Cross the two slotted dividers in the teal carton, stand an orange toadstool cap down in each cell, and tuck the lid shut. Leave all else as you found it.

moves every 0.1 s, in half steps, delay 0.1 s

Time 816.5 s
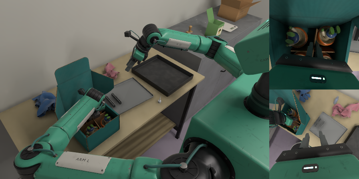C542 R497652455453588503511503599035e610629475 L453708420481595526581500558010e438635318

hold
L501500499500500500497
hold
L501498499
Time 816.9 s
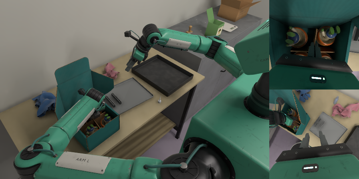C542 R497652455453588503511503599035e610629475 L453708420481594526581500558002e437635318

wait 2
L500498497500498500506
hold
L500498497500496500500
L499498496500492500500
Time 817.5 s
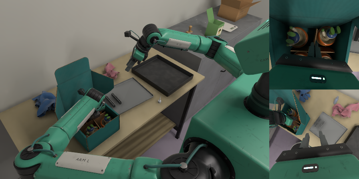C542 R497652455453588503511503599035e610629475 L453708420480595526581500559002e438636318

L499498496500492500500
L499498496500492500500
L499498496500492500500
L499498496500492500500
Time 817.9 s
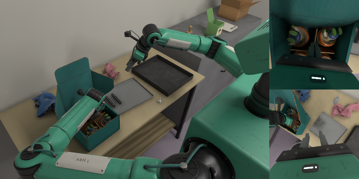C542 R497652455453588503511503599035e610629475 L453708419479595525577500564002e438636318

L497498494499492501500
L499498496499492501500
L500498497500494500500
L500498497
